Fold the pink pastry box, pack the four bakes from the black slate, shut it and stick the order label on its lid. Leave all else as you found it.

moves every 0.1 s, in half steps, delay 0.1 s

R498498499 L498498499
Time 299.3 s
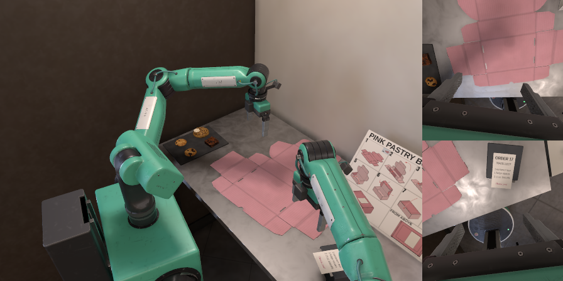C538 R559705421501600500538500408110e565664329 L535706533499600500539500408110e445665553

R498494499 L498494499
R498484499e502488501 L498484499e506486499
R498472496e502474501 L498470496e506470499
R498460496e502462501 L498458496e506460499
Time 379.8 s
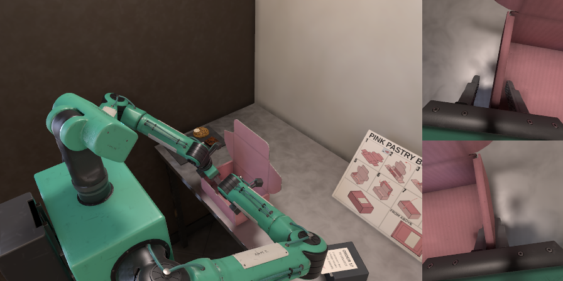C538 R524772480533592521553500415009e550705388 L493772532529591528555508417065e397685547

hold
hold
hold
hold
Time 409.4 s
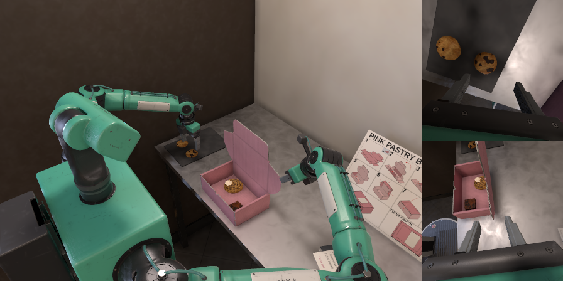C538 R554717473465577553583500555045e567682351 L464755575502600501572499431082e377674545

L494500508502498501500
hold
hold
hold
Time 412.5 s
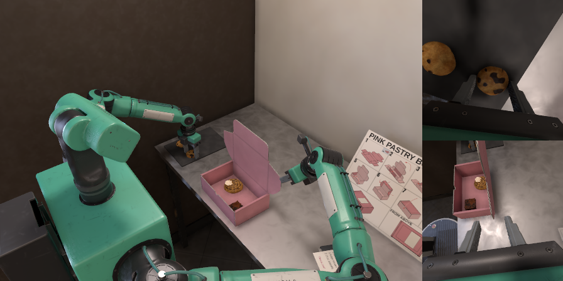C538 R554717473465577554583500555045e567682351 L464773577502600500573499432060e383679546

hold
L494504501502500501497
hold
L496504499502500501497
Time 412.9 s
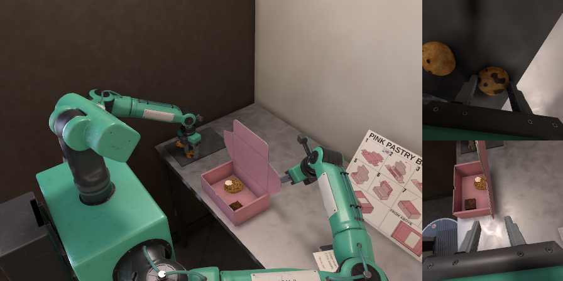C538 R554717473465577554583500555045e567682351 L464773577502600500573499432056e383679546

hold
L497494500502500501497
L497480500
L498454499
L498430496503500500497e487474500
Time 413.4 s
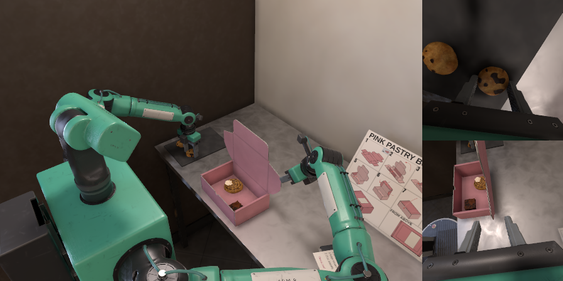C538 R554717474465577553583500555045e567682351 L464768578501600501573500432055e382678546

L498430496
L500448497
L501470498
hold
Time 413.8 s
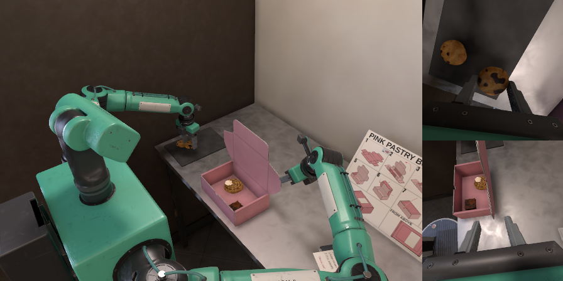C538 R554717473465577554583500555045e567682351 L464757577501600502573500432055e379674546

hold
hold
hold
L507490482501502498500
L515482466503506497500
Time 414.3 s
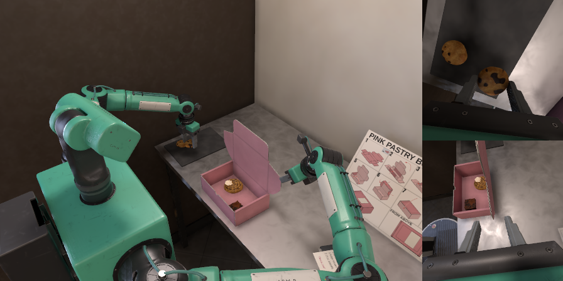C538 R554717473465577553583500555045e567682351 L464757577501600502573500432055e379674546

L528472442504510495500
L539464423505512494500
L545460412505514494500
L546462411505514494500e522486505
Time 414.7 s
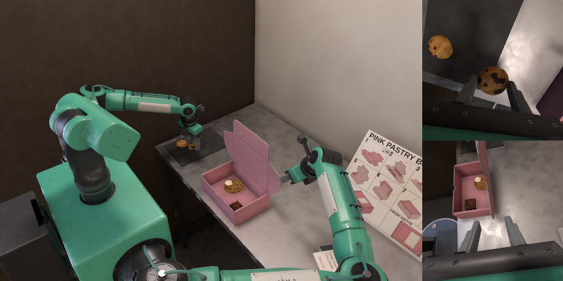C538 R554717473465577553583500555045e567682351 L471751564505600505567500426055e379673546

L549468413505512494500
L555474413504512495500
L558484413501510496500
L562490414501506496500
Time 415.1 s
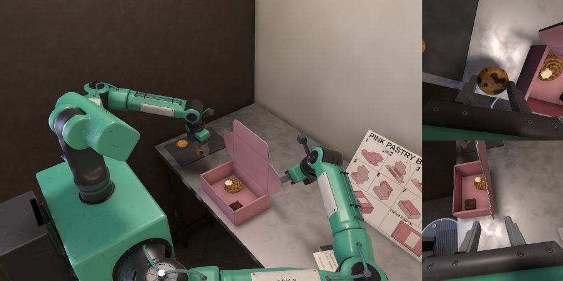C538 R554717473465577553583500555045e567682351 L483745544510599507560500420055e387672547

L565494416503504497500e579500506
L566496417503506497500e587498502
L566496417e587498499
L565498419501504498500e595502493
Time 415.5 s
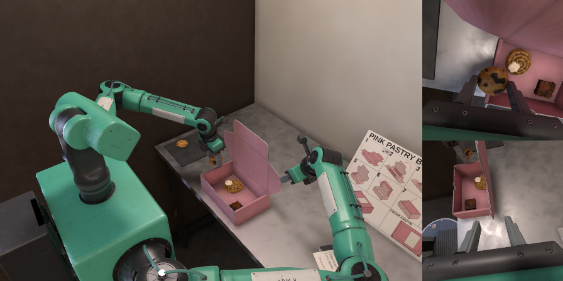C538 R554717473465577553583500555045e567682351 L497744526512599508557500418055e405671548

L565498419503504497500e593502489
L565498419501504496500
L567502420500504497500
L563512428501504498500
